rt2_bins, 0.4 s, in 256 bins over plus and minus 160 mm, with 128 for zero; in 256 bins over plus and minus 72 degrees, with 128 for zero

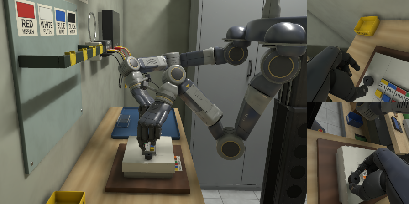R 483 20 131, 12 7 -99, -78 62 -5, 9, tips 16 30 124, 15 64 125, 7 45 63, -10 43 56, -22 42 51. L 471 219 133, 0 0 -100, -59 -81 0, 22, tips 15 -21 124, 15 -72 125, 6 -44 74, -10 -40 66, -21 -39 60. Base. Camera 468 980 483, -1 -96 -26, -100 1 2

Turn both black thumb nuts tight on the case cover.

0 118 147 122 122 139 138 255 128 128 128 128 128 128 128 128 128 128 128 128 128 128 128 128 129 128 128 128 128 197 128 128 128 128 128 128 128 128 128 128 128 128 128 128 128 128 128 128
